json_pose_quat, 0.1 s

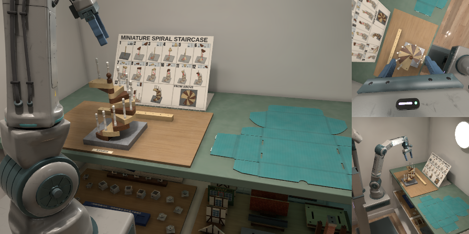R 500 59 338, 13 -31 -94, -92 -38 0, 80. Camera -319 -363 511, 87 22 -44, 23 -97 -3
{"arm": {"position": [0.500, 0.059, 0.338], "rotation": [0.094, 0.819, -0.548, 0.143], "gripper": 0.080}}

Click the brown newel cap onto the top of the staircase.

{"done": true}
